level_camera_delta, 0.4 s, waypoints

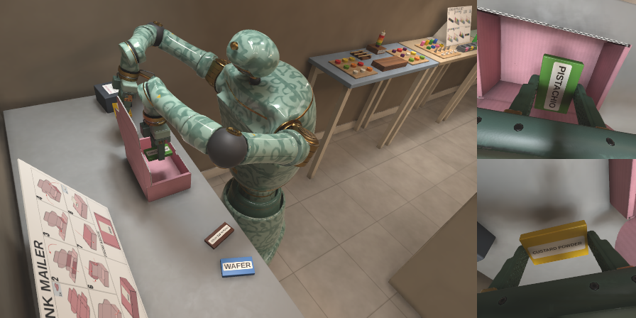R -336 644 927, -24 97 -11, 42 0 -91, 84. L -173 660 731, 0 100 0, 52 0 -86, 49. Base. Camera 1636, 9 67 74, 99 -13 0

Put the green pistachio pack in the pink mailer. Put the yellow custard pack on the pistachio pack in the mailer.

R553496474501490499499 L487501516501500501498 B500500500
